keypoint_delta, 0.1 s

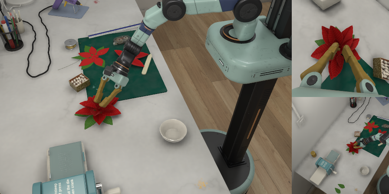R -160 755 716, -51 66 -55, -73 0 68, 13. Camera 796, 0 72 70, 100 0 0

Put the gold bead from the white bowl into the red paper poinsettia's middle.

R511476513497492495497492495
